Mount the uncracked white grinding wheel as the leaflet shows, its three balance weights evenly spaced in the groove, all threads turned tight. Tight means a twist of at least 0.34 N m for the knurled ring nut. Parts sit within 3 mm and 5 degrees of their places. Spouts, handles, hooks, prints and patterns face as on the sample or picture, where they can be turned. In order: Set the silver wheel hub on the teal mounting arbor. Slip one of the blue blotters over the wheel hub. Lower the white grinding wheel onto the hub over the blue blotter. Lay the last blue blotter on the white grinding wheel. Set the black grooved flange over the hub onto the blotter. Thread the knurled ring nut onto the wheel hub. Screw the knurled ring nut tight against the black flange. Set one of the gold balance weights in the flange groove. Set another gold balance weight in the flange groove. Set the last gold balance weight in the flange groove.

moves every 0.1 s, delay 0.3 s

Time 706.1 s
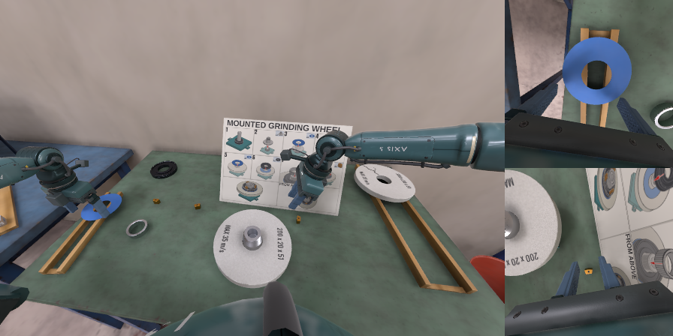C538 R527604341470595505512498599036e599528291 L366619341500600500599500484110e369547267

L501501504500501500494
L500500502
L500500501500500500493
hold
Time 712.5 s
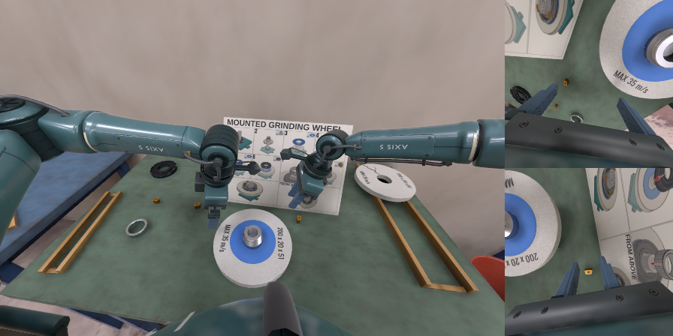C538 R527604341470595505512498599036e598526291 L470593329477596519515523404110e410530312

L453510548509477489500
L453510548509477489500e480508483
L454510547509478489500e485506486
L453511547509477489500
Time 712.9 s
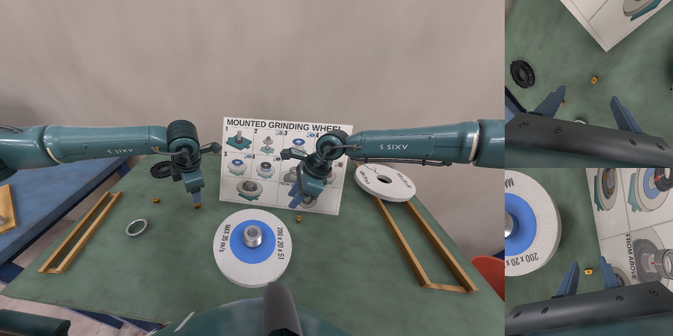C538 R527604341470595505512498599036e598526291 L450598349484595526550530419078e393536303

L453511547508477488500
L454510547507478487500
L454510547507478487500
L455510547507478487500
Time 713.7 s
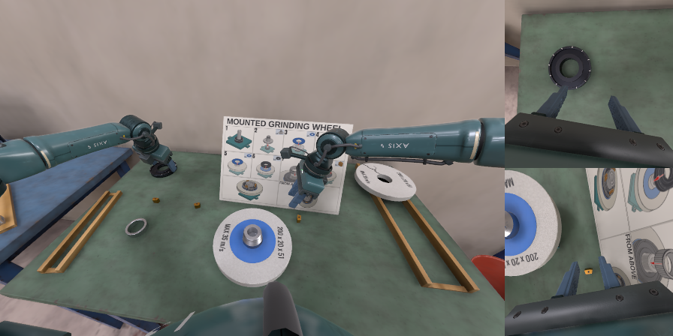C538 R527603341470595505512498599036e598526291 L411606389496592538596515475076e387543297

L487511517502493494500
L497509508502497498500
L502505503501499500500
hold
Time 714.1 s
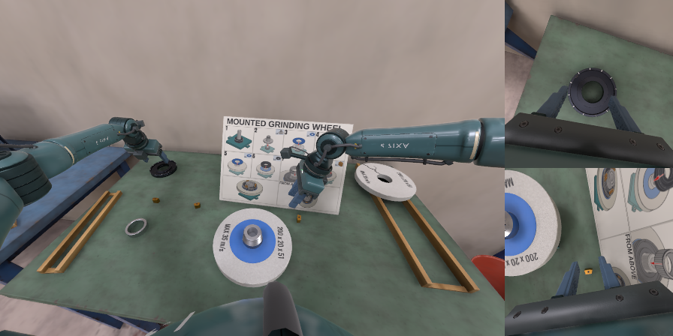C538 R527603341470595505512498599036e598526291 L397610403501590543600500498076e396549304

hold
hold
hold
hold
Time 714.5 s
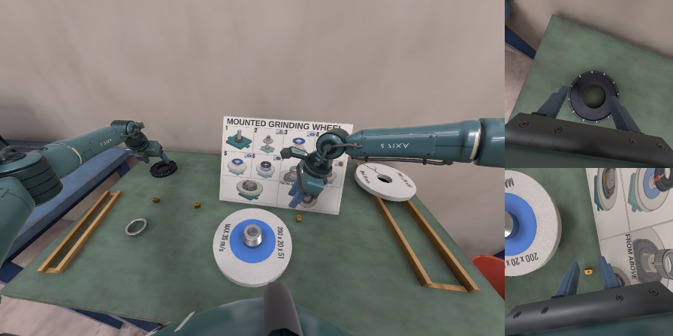C538 R527603341470595505512498599036e598526291 L397612404501590543600500499076e398551306

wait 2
L504503501
L508506502
L509510503
L507512503
L505513501
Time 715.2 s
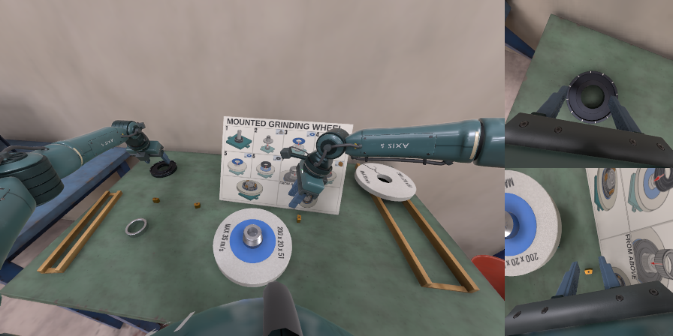C538 R527603341470595505512498599036e598526291 L398613405501590544600500499076e399551306

L502512500
L500508500
L500504500500500500482
hold
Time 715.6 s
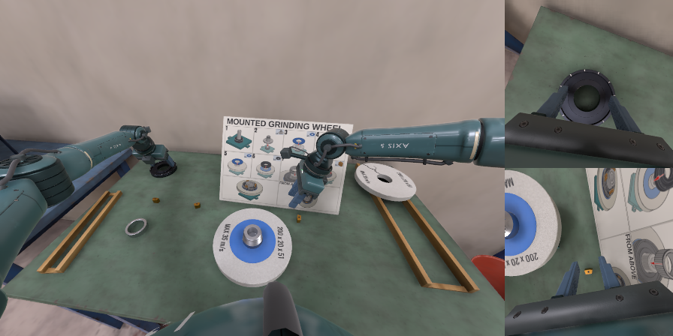C538 R527603341470595505512498599036e598526291 L401618405501590543600500499076e401553308

hold
hold
L500499500
L500493500
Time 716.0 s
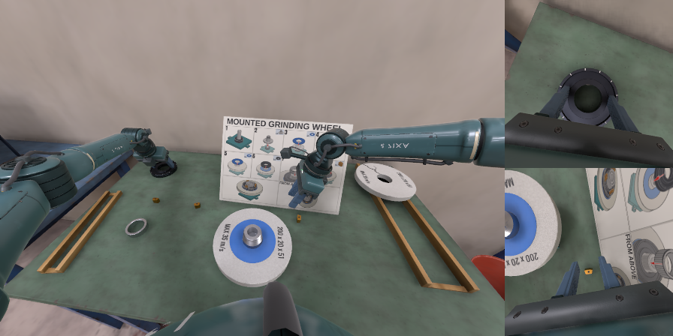C538 R527603341470595505512498599036e598526291 L400619405501590543600500499071e402554308

L502485498500501500500
L512476491499506501500
L523472480497512503500
L535473466495519504500e473477482
L543477458494524504500
L548479454493526503500
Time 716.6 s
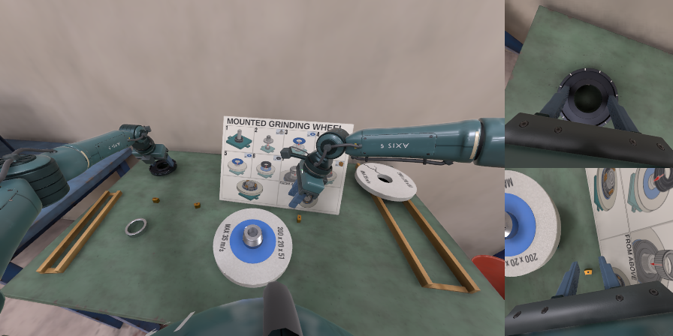C538 R527603341470595505512499599036e599526291 L402615403501591542600500496070e399551306

L550481453493527503500
L550480454494528502500
L551480453495529501500
L551479453495529500500
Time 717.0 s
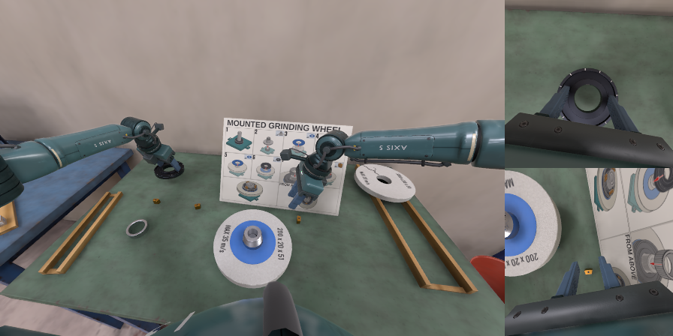C538 R527604341470595505512499599036e598526291 L419608387508594533594505465070e389545299

L551479452496528499500
L551479452497528498500
L550479453497528498500
Re499500500 L551480453497529497500e506493507
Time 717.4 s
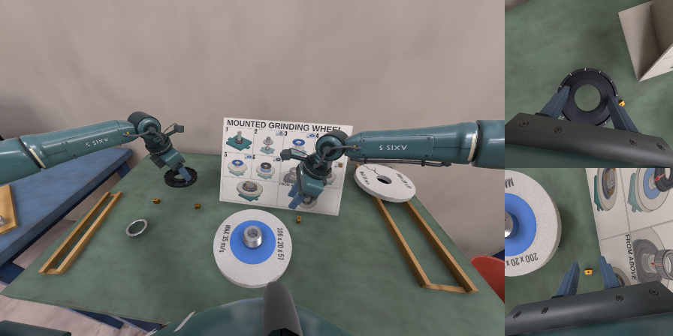C538 R527604341470595505512499599036e598526291 L439601368516597521572503431070e386542296

L552481453498529496500e509493509
L551482452499529495500e512495511
L552484451499529494500e514496513
L551488452500528493500
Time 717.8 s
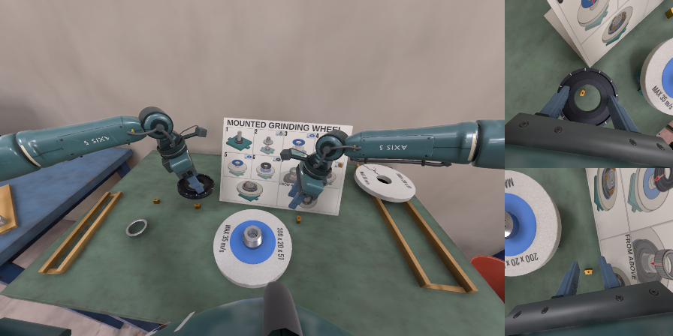C538 R527604341470595505512499599036e598526291 L459593348524597508539498408070e387540297

L551491452500527492500
L548495454501525492500
L544497459501523492500
L533502468501518493500
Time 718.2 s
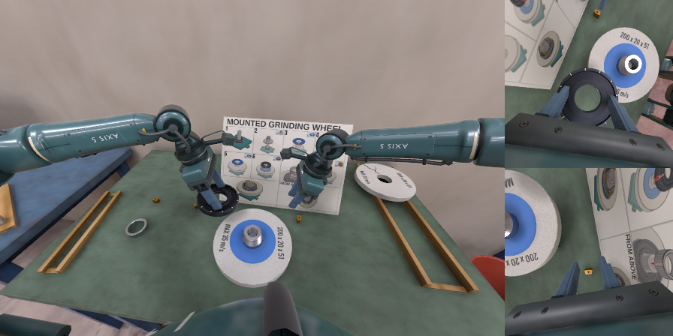C538 R527603341470595505512499599036e598526291 L480587327532594496498496400070e392538302

L522506479501511495500
L510506490500505497500
L503504497
L500501501
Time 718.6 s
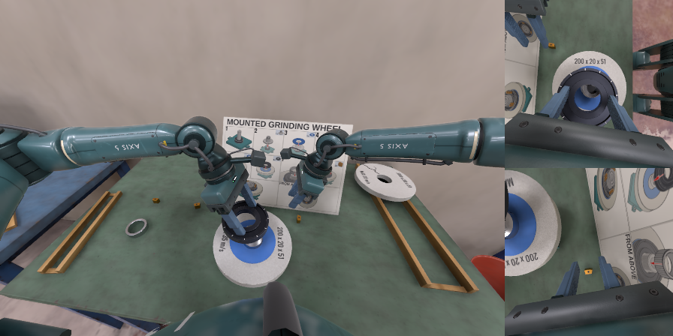C538 R527603341470595505512499599036e598526291 L497587310539591485466499406070e401541308

hold
hold
hold
hold
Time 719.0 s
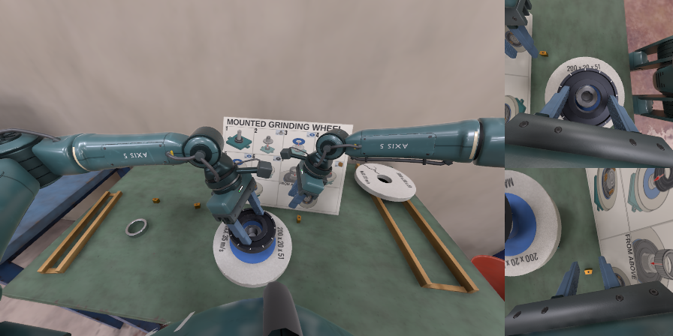C538 R527603341470595505512499599036e598526291 L500590308540590483462500408070e403543309

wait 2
L500501499501502499500
L500505499501503498500
L500510499
L500512500e499503499
Re500502501 L500513500
L499513500
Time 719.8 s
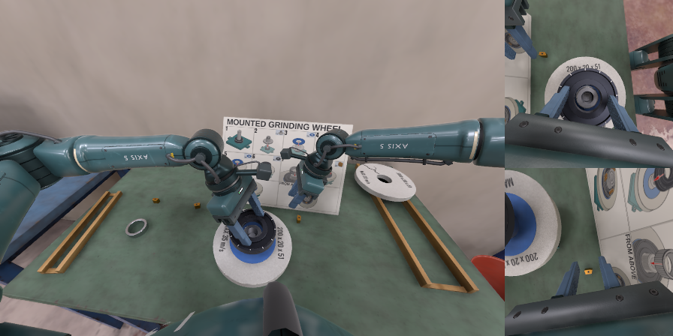C538 R527604341470595505512499599036e598526291 L500592308541590483460501408070e402544309

L499513499
L500508500
L500505500
L500502500
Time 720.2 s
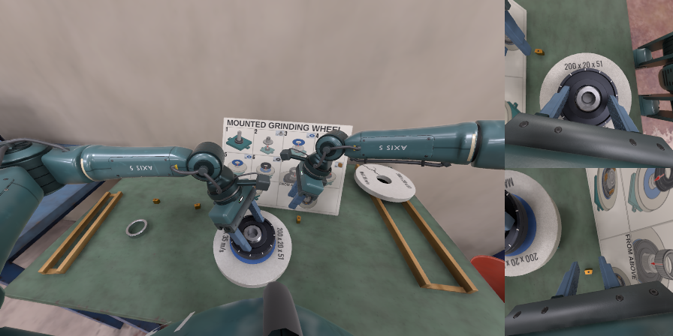C538 R527604341470595505512499599036e598527291 L500598308541589483460501408070e402547309

hold
hold
L500498500500500500500
hold
